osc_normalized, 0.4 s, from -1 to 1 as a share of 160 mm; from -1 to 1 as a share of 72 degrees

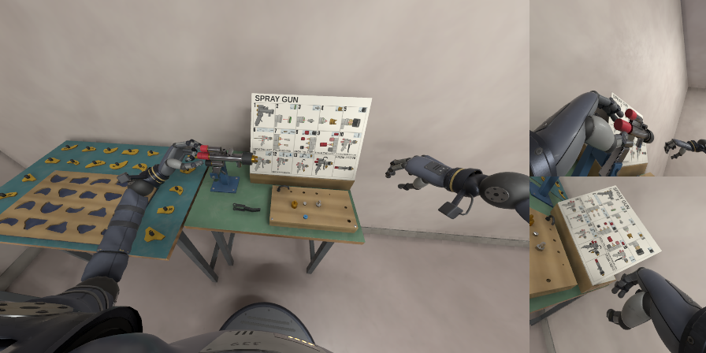R 545 -362 972, 41 1 -91, 72 60 34, 30, tips 15 24 125, 24 69 126, 6 69 125, -10 40 66, -22 39 60. L 529 269 1019, 5 -100 1, -80 -5 -60, 27, tips 15 -26 124, 24 -68 125, 6 -68 125, -10 -40 66, -21 -39 60. Base. Camera 128 9 1394, 67 8 -74, 12 -99 0

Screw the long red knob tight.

[0.000, 0.000, 0.000, 0.000, 0.000, 0.000, 0.37, 0.000, 0.000, 0.000, 0.000, 0.000, 0.000, 0.000, 0.000, 0.000, 0.000, 0.000, 0.000, 0.000, 0.000, 0.000, -0.005, -0.010, 0.011, -0.039, 0.678, -0.022, 0.43, 0.000, 0.007, 0.000, 0.000, 0.000, 0.000, 0.000, 0.000, 0.000, 0.000, 0.000, 0.000, 0.000, 0.000, 0.000, 0.000, 0.000, 0.000]
